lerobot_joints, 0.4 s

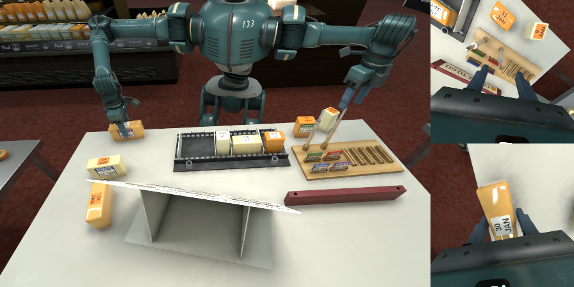R joints 105 79 -123 111 -94 72 100, 377 -398 50, 0 0 -100, 93 36 0, 57. L joints 99 95 -79 122 100 -108 -116, 301 421 232, -1 0 -100, -58 81 1, 57. Torso joints 419. Base. Camera 894 108 595, -67 -15 -73, -20 98 -2
{"right_j1.pos": 104.6, "right_j2.pos": 79.4, "right_j3.pos": -122.7, "right_j4.pos": 111.1, "right_j5.pos": -94.2, "right_j6.pos": 71.9, "right_j7.pos": 100.4, "right_grip.pos": 52, "left_j1.pos": 98.7, "left_j2.pos": 94.9, "left_j3.pos": -78.7, "left_j4.pos": 122.0, "left_j5.pos": 100.3, "left_j6.pos": -107.6, "left_j7.pos": -115.7, "left_grip.pos": 52, "t1.pos": 419.3, "forward.pos": 0.0, "left.pos": 0.0, "turn_left.pos": 0.0}

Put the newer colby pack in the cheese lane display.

{"right_j1.pos": 104.3, "right_j2.pos": 79.5, "right_j3.pos": -122.7, "right_j4.pos": 110.9, "right_j5.pos": -94.4, "right_j6.pos": 71.6, "right_j7.pos": 100.1, "right_grip.pos": 52, "left_j1.pos": 98.7, "left_j2.pos": 94.9, "left_j3.pos": -78.6, "left_j4.pos": 122.0, "left_j5.pos": 100.3, "left_j6.pos": -107.6, "left_j7.pos": -115.7, "left_grip.pos": 52, "t1.pos": 419.3, "forward.pos": 0.1, "left.pos": -0.2, "turn_left.pos": 0.0}
